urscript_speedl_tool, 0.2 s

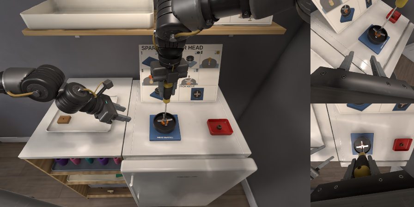R 43 356 394, 0 100 0, 97 0 23, 33. L -124 461 378, 59 74 32, 48 0 -88, 50. Base. Head 12 46. Camera 588, 0 73 69, 100 0 0

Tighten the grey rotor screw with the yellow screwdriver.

speedl(in_tool([-0.003, -0.002, -0.001, 0.00, -0.01, -2.20]), a=5) # right
rq_move(255) # right
speedl(in_tool([0.000, 0.000, 0.000, 0.00, 0.00, 0.00]), a=5) # left
rq_move(140) # left
set_base([0.000, 0.000, 0.00])
set_head([0.00, 0.00])
